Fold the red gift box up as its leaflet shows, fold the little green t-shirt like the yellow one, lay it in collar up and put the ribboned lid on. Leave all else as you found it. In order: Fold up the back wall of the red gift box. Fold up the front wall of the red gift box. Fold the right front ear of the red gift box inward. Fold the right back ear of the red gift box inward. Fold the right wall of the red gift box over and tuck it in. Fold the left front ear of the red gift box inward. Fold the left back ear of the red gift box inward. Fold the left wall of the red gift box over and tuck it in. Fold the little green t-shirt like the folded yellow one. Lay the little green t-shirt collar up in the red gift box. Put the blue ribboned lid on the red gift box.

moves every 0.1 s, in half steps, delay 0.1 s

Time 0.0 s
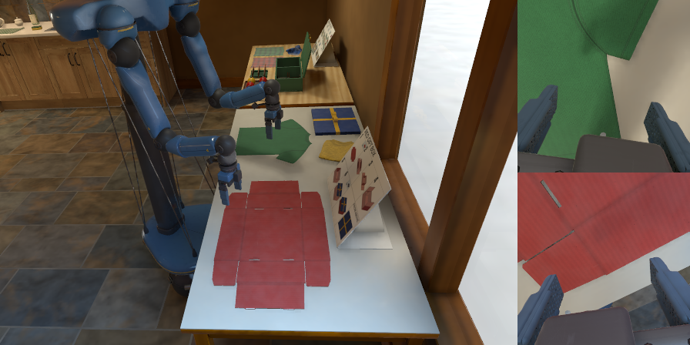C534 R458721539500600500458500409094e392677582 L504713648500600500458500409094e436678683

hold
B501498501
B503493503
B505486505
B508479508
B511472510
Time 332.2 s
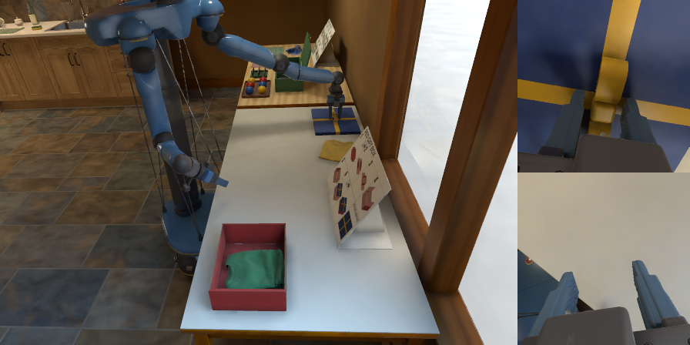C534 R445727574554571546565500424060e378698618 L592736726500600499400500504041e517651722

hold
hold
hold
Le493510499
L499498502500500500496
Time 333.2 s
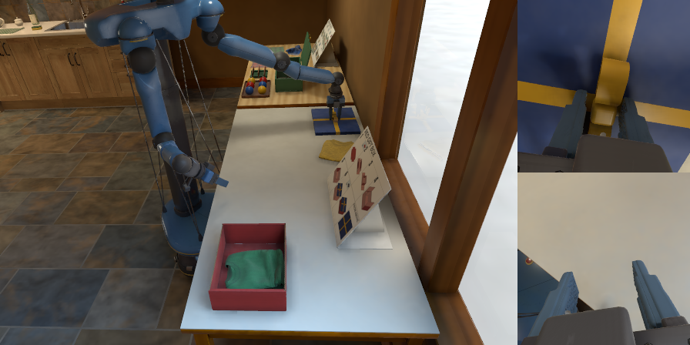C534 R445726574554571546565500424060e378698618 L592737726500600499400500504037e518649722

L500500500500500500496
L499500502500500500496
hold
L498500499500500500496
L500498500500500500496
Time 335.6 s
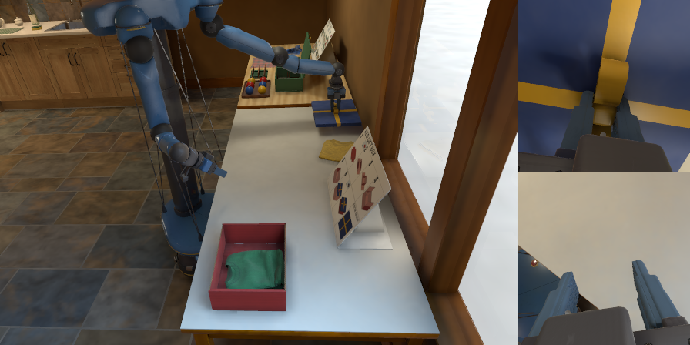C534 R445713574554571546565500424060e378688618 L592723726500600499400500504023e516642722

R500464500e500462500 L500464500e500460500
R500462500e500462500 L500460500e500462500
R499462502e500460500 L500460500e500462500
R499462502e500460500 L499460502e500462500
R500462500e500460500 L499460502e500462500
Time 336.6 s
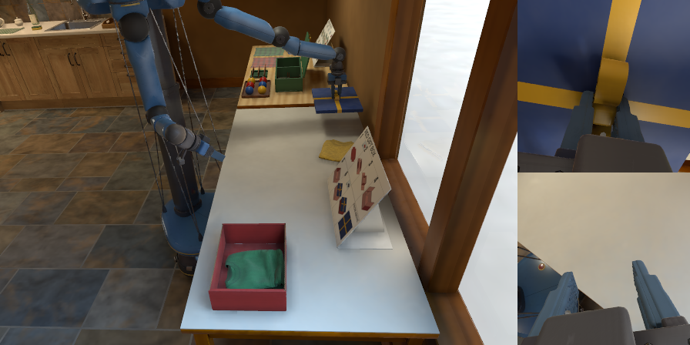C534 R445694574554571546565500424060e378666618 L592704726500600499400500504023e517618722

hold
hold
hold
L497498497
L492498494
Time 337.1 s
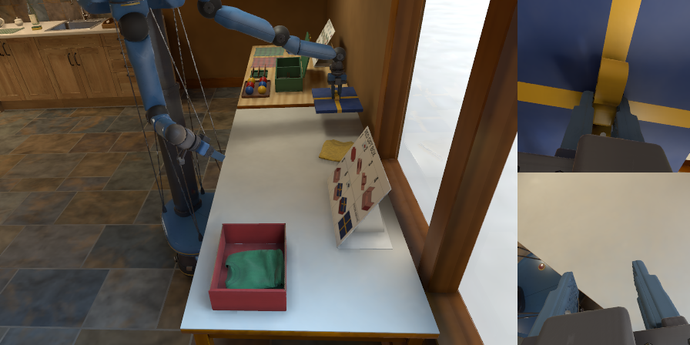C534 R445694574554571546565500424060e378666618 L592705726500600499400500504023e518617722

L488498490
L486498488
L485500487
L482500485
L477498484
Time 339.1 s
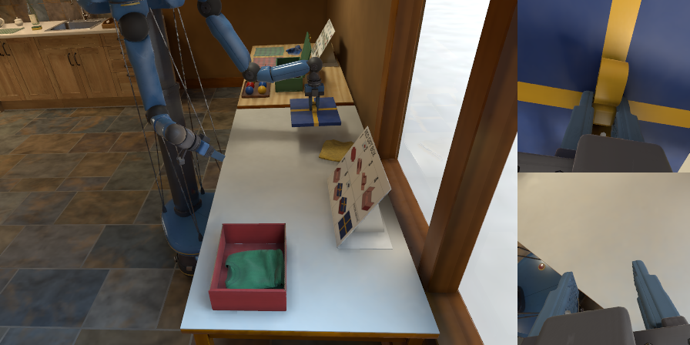C534 R445694574554571546565500424060e378666618 L556705691500600500400500504023e480656709

L452500452
L452500452500502500500
L455500454
L456498456
L458498457
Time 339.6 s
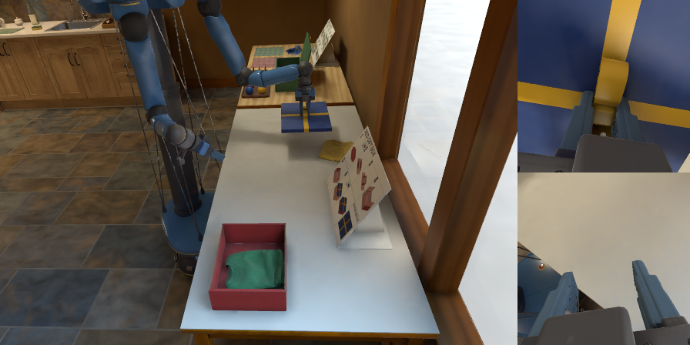C534 R445694574554571546565500424060e378666618 L543705678500600500400500505023e470660706

L458498457
L454500456
L455500454
L455500451
L455498451
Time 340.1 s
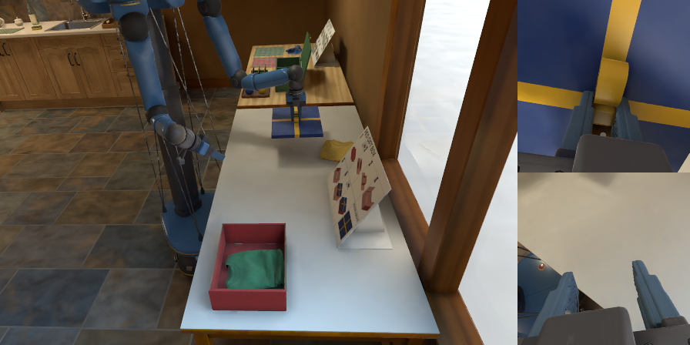C534 R445694574554571546565500424060e378666618 L531705665500600500400500505023e463662704

L455498451
L453500450
L452500452
L453498453
L456498453
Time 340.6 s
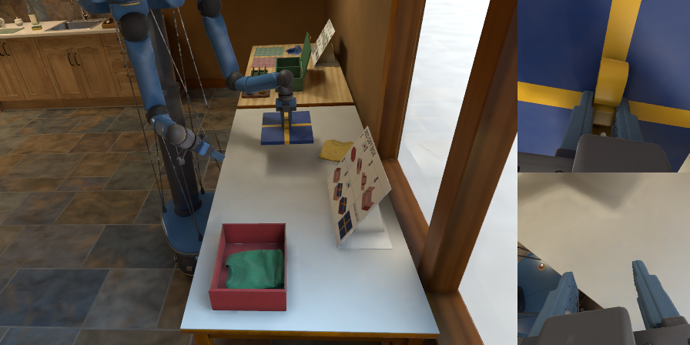C534 R445694574554571546565500424060e378666618 L518705651500600500400500505023e458663701

L456500453
L458500454
L459498458
L462498461
L466498463
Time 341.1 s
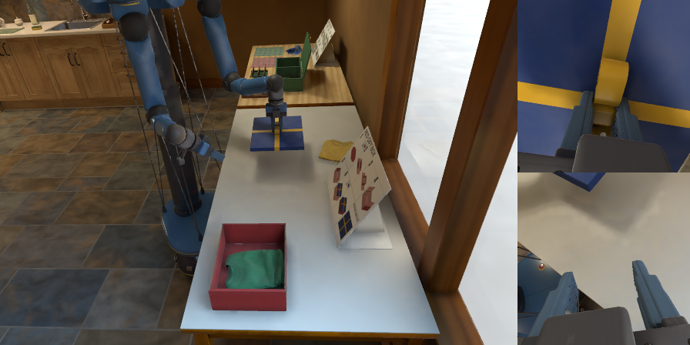C534 R445694574554571546565500424060e378666618 L507705639500600500400500505023e455663698

L469498466
L470500470
L473500473
L478498476
L480498480
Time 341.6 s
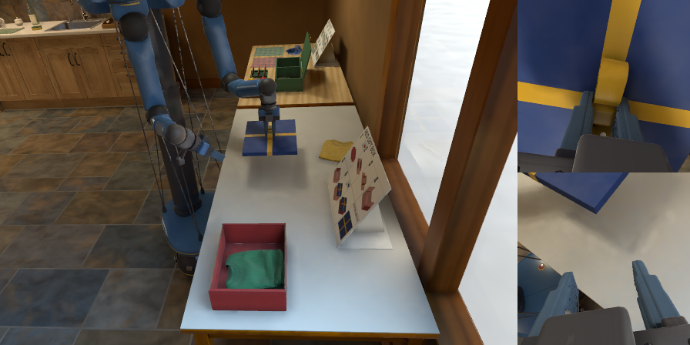C534 R445694574554571546565500424060e378666618 L499705630500600500400500505023e453663694

L482500485
L486500486
L487498487
L489498488
L489498491
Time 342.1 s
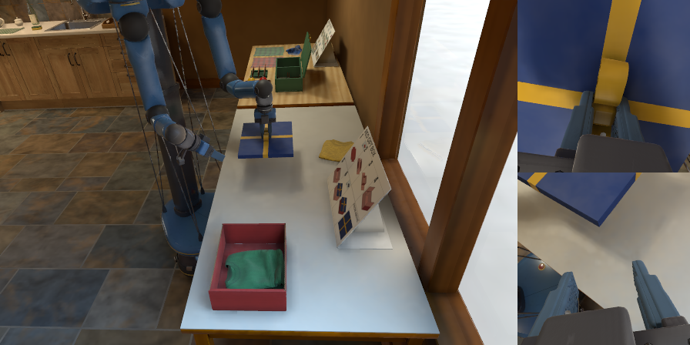C534 R445694574554571546565500424060e378666618 L494705626500600500400500505023e453662693

hold
hold
L500500500
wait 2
B502497500
B505492500
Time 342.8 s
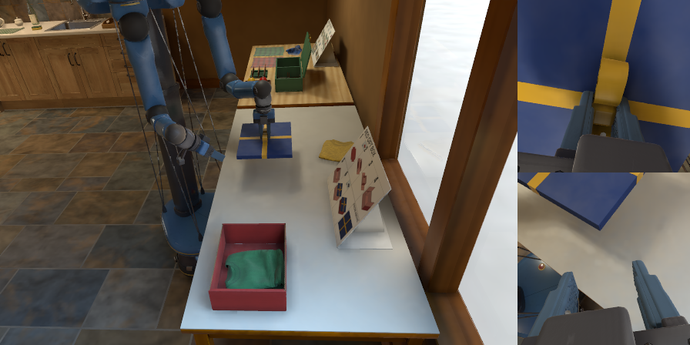C534 R445694574554571546565500424060e378666618 L493705625500600500400500505023e452662692

B509486500
B513480500
B516475500
B519470500
B522465500
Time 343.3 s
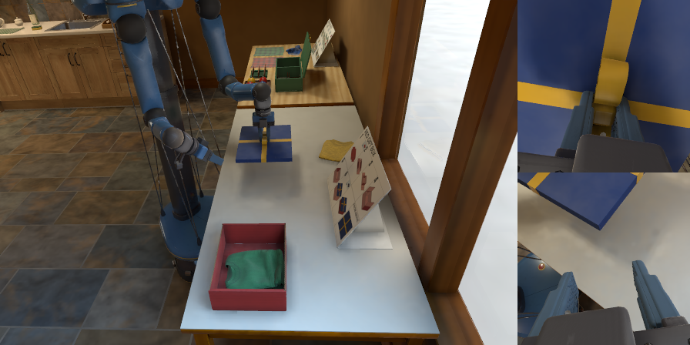C534 R444694564554571546565500424060e377666608 L492704615500600499400500505023e452662682

B525460501
B528456501
B530453501
B532450500
B534447500
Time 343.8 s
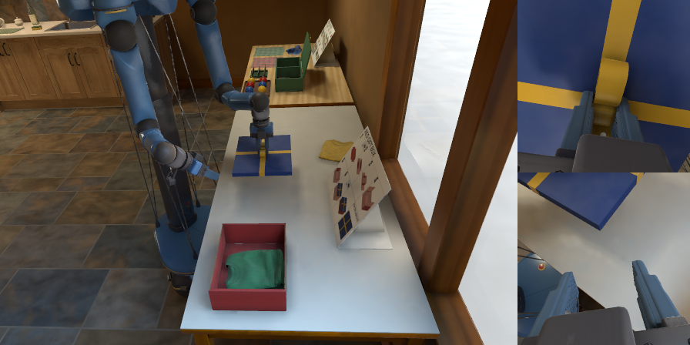C534 R441694538554571546565500424060e375666581 L490704589500600500400500505023e449662655

R500500500 B536444500
B537442501
B537440501
B538440501
B538440500
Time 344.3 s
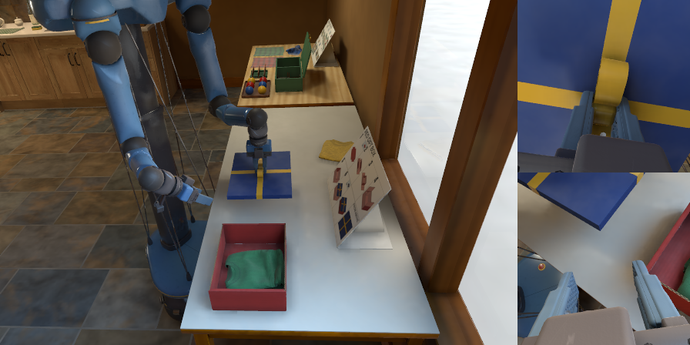C534 R438694501554571546565500424060e371666544 L487705552500600500400500505023e446662619

B538440500
B538441501
B537443501
B535445501
B533447500
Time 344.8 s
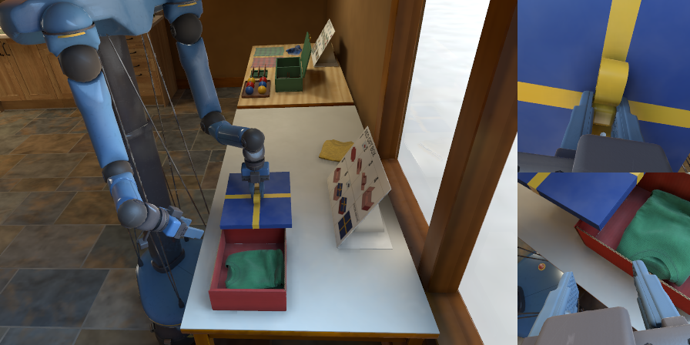C534 R435694462554571546565500424060e368666505 L484705513500600500400500505023e442662580

B532449500
B530453500
B527457501
B524462501
B522466500
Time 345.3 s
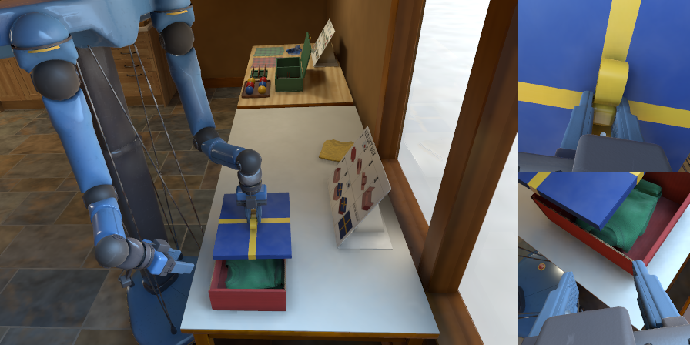C534 R432694429554571546566500425060e366666473 L481705481500600500400500504023e440662548

B519471500
B515476500
B511481500
B508487500
B505493501
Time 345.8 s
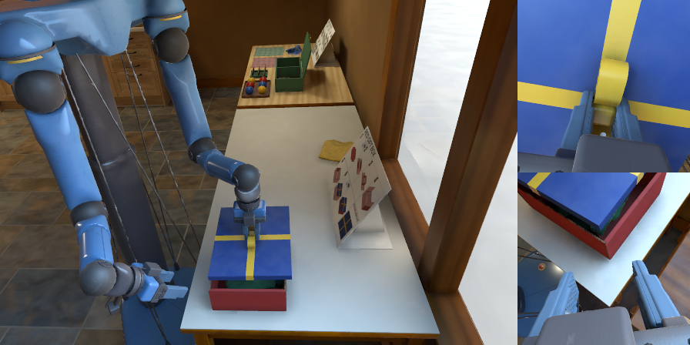C534 R431694412553571546566500425060e364666455 L479705463500600500400500504023e438662530

hold
hold
hold
hold
hold
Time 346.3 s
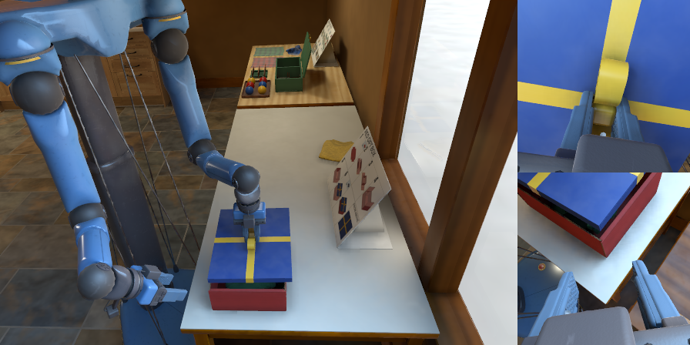C534 R431694410553571546566500425060e364666453 L480705462500600500400500504023e438662528

hold
hold
hold
hold
L497502500
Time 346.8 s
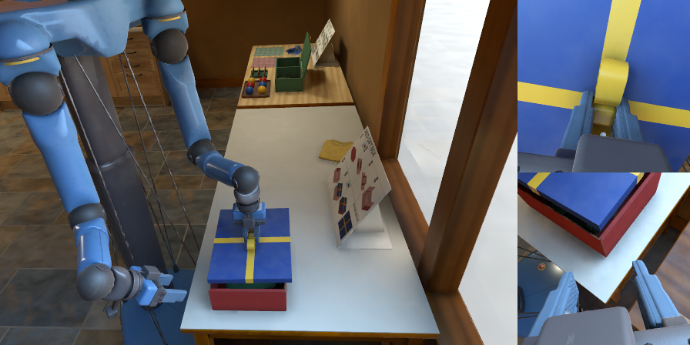C534 R431694410553571546566500425060e364666453 L479705461500600500400500504023e438662528

L495506496500502500500
L494508495
L495506496
L497506497499502502500
L497506497
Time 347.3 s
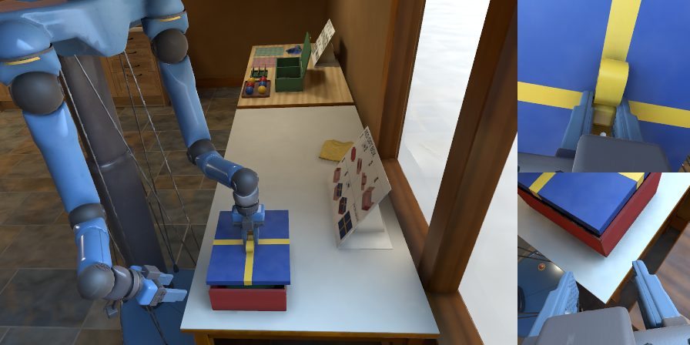C534 R431694410553571546566500425060e364666453 L479706460500600500400500505023e438662528

L496508499
L496508499
L498506499
L498506499
L498506499
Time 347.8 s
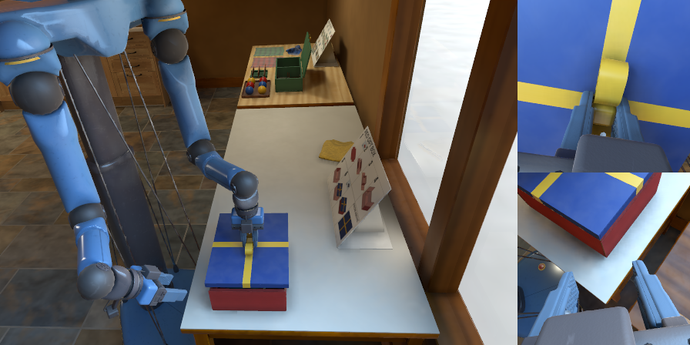C534 R431694410553571546566500425060e364666453 L478708460500600499400500506023e437662528

L500506500
L500506500
L500506500
L498506499
L498506499
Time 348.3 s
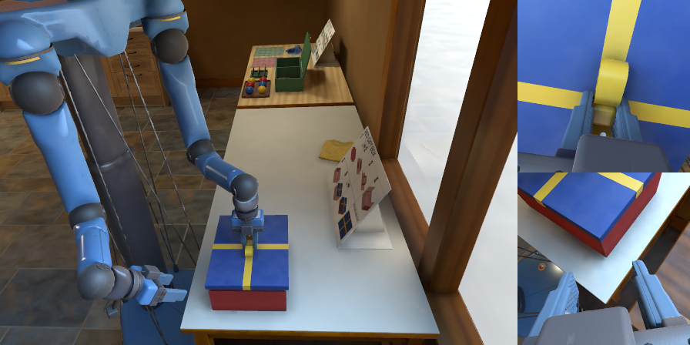C534 R431694410553571546566500425060e364666453 L478710460499600499400500506023e437662528

L499506502
L499506502
L500504500
hold
hold
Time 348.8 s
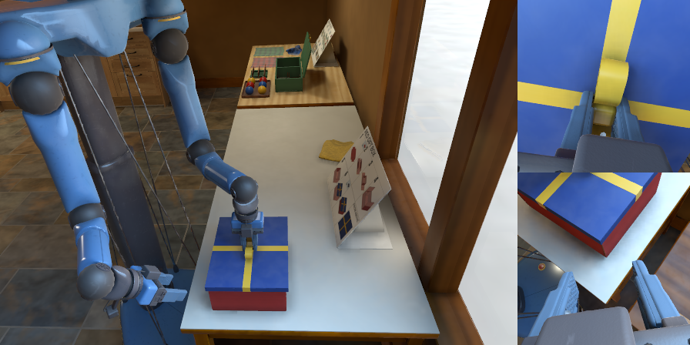C534 R431694410553571546566500425060e364666453 L477712459499600499400500506023e437662528

L500502500
L500504500
L500506500
L500506500
L500506500
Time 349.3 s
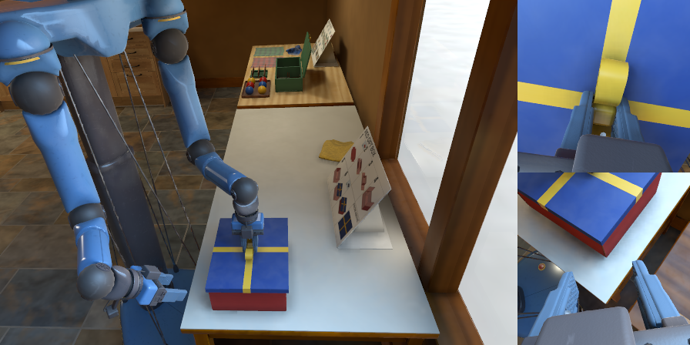C534 R431694410553571546566500425060e364666453 L477714459500600499400500506023e437662528

L499504502
L499504502
L500504500
L500506500
L500504500
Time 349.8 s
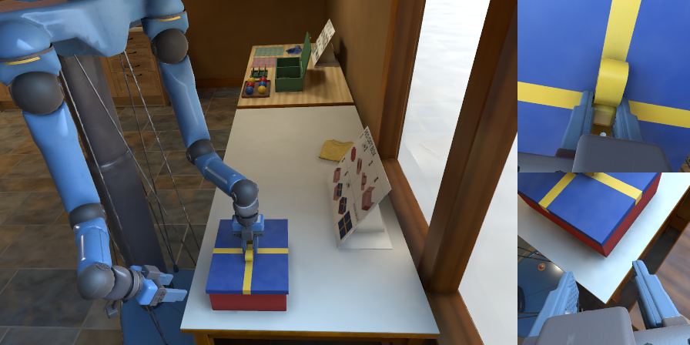C534 R431694410553571546566500425060e364666453 L477715459500600499400500506023e437662528

L500504500
L500504500
L500504500
L500504500
L500504500
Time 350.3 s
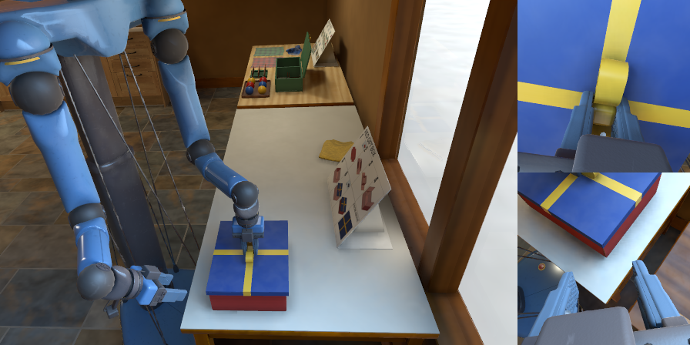C534 R431694410553571546566500425060e364666453 L478717459499600499400500506023e437662528

L499504502
L499504502
L499506502
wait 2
L500508500
L500510500
L499512502
L499514502
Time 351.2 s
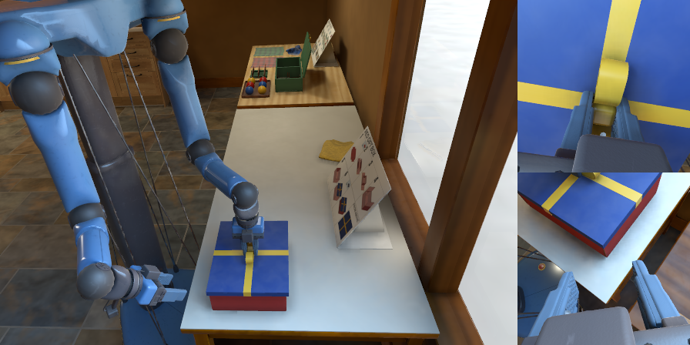C534 R431694410553571546566500425060e364666453 L478717459500600500400500506023e437662528

hold
L499516502
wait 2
L499512502
L499510502
L499506502
L499502502500500500532
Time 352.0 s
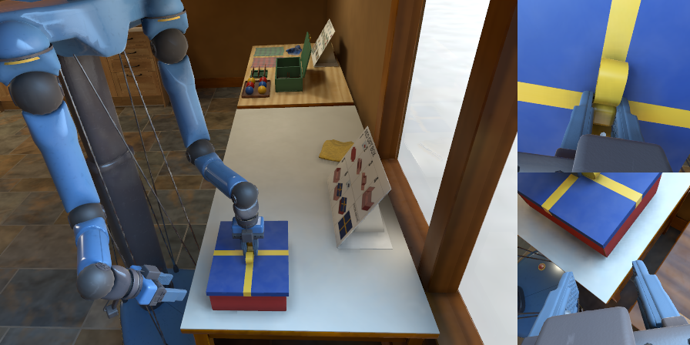C534 R431694410553571546566500425060e364666453 L478717459500600499400500506023e437662528

hold
hold
hold
hold
hold
